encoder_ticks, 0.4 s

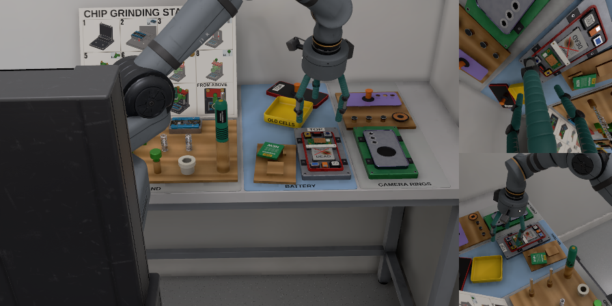R joints 35 26 44 82 4 55 3, 479 -469 884, 26 0 -96, -96 -1 -26, 94. Torso joints 720. Base. Camera -729 -266 1568, 83 1 -55, 0 -100 -2
2447,2339,2549,2986,2089,2674,2080,94,720,0,0,2048

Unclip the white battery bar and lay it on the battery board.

2451,2370,2554,3036,2040,2636,2095,94,720,0,0,2048
